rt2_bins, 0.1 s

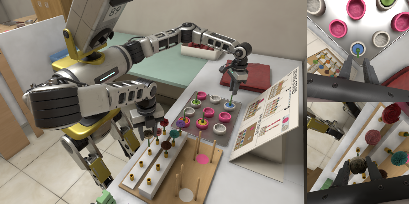R 308 -21 939, -1 0 -100, 57 82 0, 39. L 466 466 921, 0 0 -100, -64 77 0, 26. Base. Camera 655 -426 1489, -49 63 -60, 81 59 -4

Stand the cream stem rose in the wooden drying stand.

0 127 129 121 128 128 128 178 129 128 122 128 128 128 194 128 128 128
